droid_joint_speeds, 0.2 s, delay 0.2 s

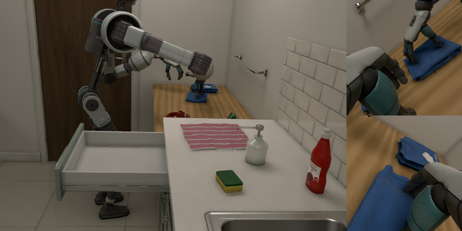R joints 89 35 -96 98 61 -38 17, 688 32 832, 1 3 -100, 57 82 3, 102, tips 21 -4 154, 30 118 155, 6 118 155. L joints 21 32 0 127 48 -78 -10, 573 238 928, 12 -9 -99, -81 56 -15, 55, tips 22 -20 153, 30 -96 155, 5 -96 155. Torso joints 508. Base. Camera -419 -2109 1503, 37 87 -33, 93 -38 5

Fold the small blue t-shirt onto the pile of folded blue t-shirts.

[-0.12, 0.02, 0.13, 0.10, -0.41, -0.24, 0.57, 0.14, 0.000, 0.000, 0.000, 0.000, 0.000, 0.000, 0.000, 0.000, 0.000, 0.00, 0.00, 0.00, 0.00, 0.00, 0.00, 0.00, 0.54, 0.000, 0.000, 0.000, 0.000, 0.000, 0.000, 0.000, 0.000, 0.000, 0.001, 0.000, 0.000, 0.00]
